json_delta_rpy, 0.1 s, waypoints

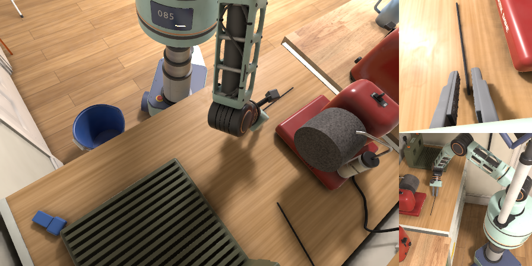R 472 331 920, -56 50 -66, 67 75 0, 16. Camera 872 142 1516, -44 3 -90, -15 98 10

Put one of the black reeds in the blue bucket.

{"arm": {"position": {"x": 0.5, "y": -0.2, "z": -3.0}, "rotation": {"roll": 0.0, "pitch": 0.0, "yaw": -0.5}}}
